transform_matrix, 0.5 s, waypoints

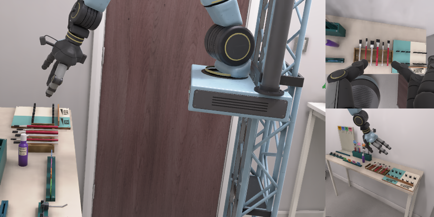R 653 33 907, 40 -1 -92, 29 -95 14, 64, tips 0 -45 176, 30 124 157, 0 43 178, -30 124 157. Camera 203 1550 1310, 3 -96 -28, -99 -7 11
matrix: 0.870 0.287 0.401 0.653 0.318 -0.948 -0.012 0.033 0.376 0.138 -0.916 0.907; gripper: 0.064; thumb: 0.000 -0.045 0.176; index: 0.030 0.124 0.157; middle: 0.000 0.043 0.178; ring: -0.030 0.124 0.157

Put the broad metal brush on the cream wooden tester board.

matrix: 0.870 0.287 0.401 0.661 0.318 -0.948 -0.012 0.052 0.376 0.138 -0.916 0.899; gripper: 0.037; thumb: 0.000 -0.030 0.176; index: 0.030 0.125 0.157; middle: 0.000 0.028 0.178; ring: -0.030 0.125 0.157
